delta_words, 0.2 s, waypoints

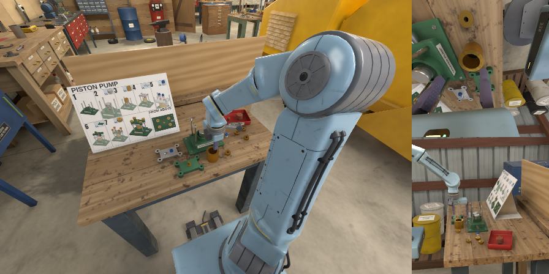R 37 472 444, 1 100 1, 41 1 -91, 70. Base. Camera 572, 0 69 73, 100 0 0

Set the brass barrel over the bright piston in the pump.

R right 3 down 14 near 11 tipaway 0 B501500500
